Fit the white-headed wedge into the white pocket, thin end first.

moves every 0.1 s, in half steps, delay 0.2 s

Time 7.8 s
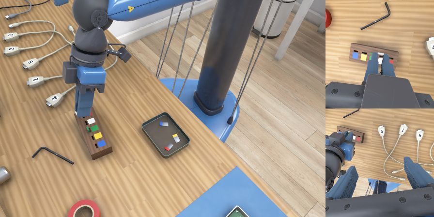C552 R443574377503599483419512558094e480537453 L459622338479592468453519586011e541552394

hold
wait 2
L503520505498500501500
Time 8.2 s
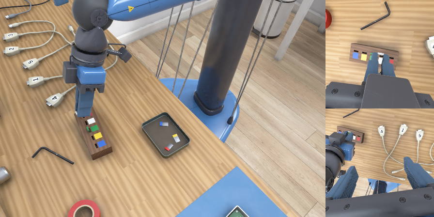C552 R443574377503599483419512558094e480537453 L459622338479593468453519586011e541552394

L508538509497500502500
L507532507
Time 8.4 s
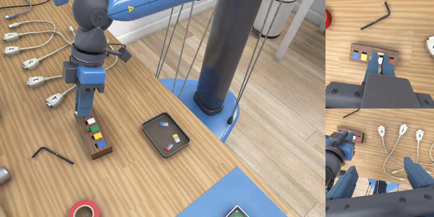C552 R443574377503599483419512558094e480537453 L459624339479592468453519586011e541552394

L505516504
L502508503
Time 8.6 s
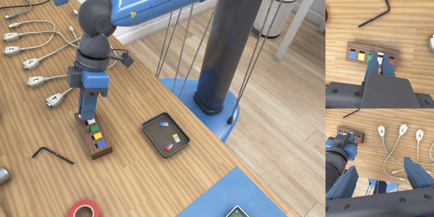C552 R443574377503599483419512558094e480537453 L460628339478592467453520586011e541552394

L501506502
L499504503
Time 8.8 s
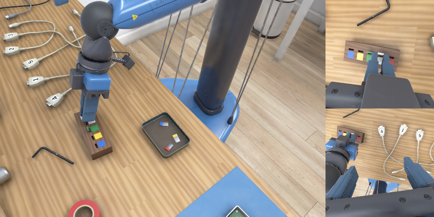C552 R443574377503599483419512558094e480537453 L461629340478592467453520586011e541552394

L498502504501500502500
L499502503505500504500
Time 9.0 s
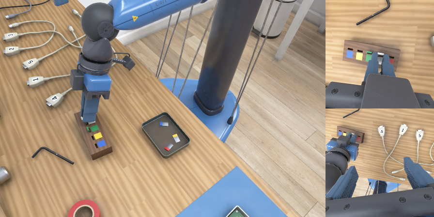C552 R443574376503599483419512558094e480537453 L461629340478592467453520586011e541552394

L503504501512500506500
L503506498516500509500
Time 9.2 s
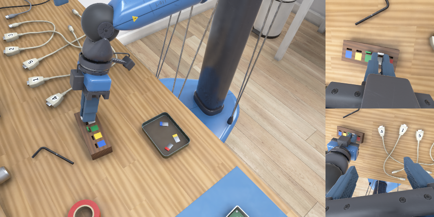C552 R443574377503599483419512558094e480537453 L460630340477592469452518586011e542552394

L503508498516500509500
L502506499509500506500
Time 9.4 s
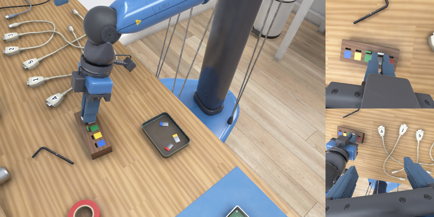C552 R443574377503599483419512558094e480537453 L461630340474593474452511587011e542552394

hold
hold
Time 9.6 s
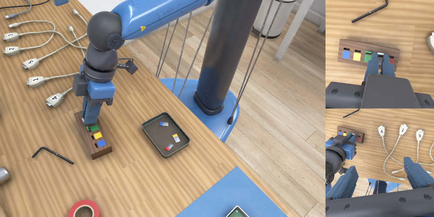C552 R443574376503599483419512558094e480537453 L461631340472593478452506587011e542552393

hold
L500500500500500500510
L500500500500500500504
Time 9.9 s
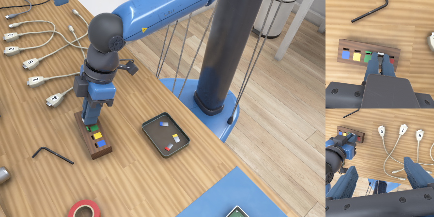C552 R443574377503599483419512558094e480537453 L461631340472593478452506587011e542552393

L500490500
L500474500
L508452504500500500540
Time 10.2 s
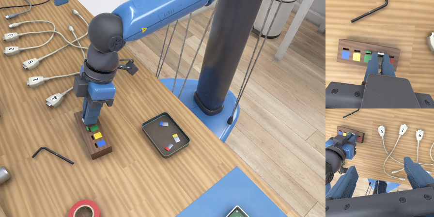C552 R443574377503599483419512558094e480537453 L461631340472593478452506587011e542552393

L517430515501500504540
R501498502 L524426520498500508540
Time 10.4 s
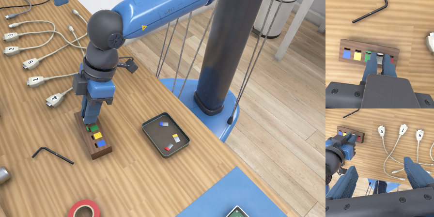C552 R442574376503599483419512558094e480537453 L461627340472593478452506587015e544553395

L526436521498502508540
L521456517500502507540
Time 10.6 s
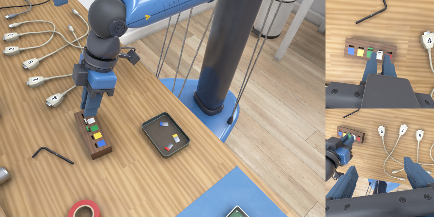C552 R442574376503599483419512558094e480537453 L463619342469593478452505587022e550553398

L509482506501500504540
L500498500500500500539
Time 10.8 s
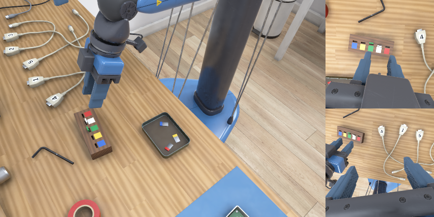C552 R443574377503599483419512558094e480537453 L466612344466591478452504588051e554554401

hold
hold
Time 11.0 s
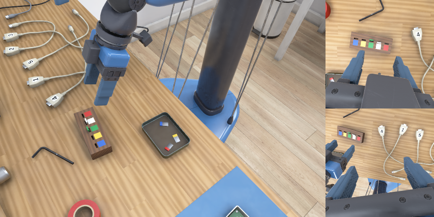C552 R443573377502599483419512558094e480537453 L467611344465591478452503588076e554554401

hold
hold
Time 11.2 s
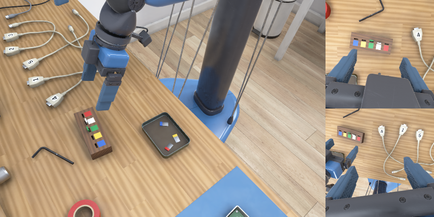C552 R442574376503599483419512558094e480537453 L467611344466591478452504588094e554554401

hold
hold
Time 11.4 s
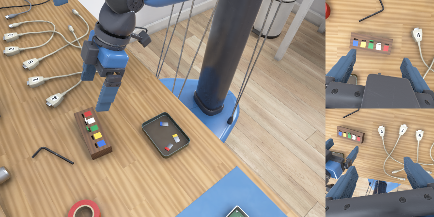C552 R442574377503599483419512558094e480537453 L467611344466591478452504588094e554554401

hold
hold
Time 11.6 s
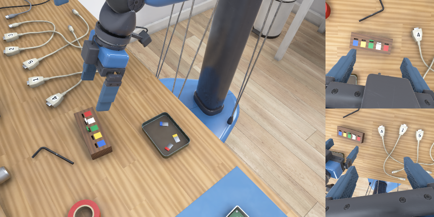C552 R443574377503599483419512558094e480537453 L467611344466591478452504588094e554554401

hold
hold
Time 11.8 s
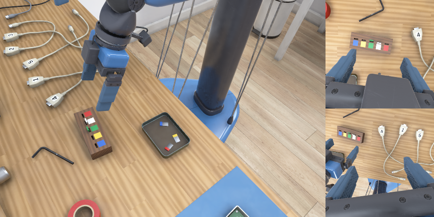C552 R443574377503599483419512558094e480537453 L467611344466591478452504588094e554554401

hold
hold
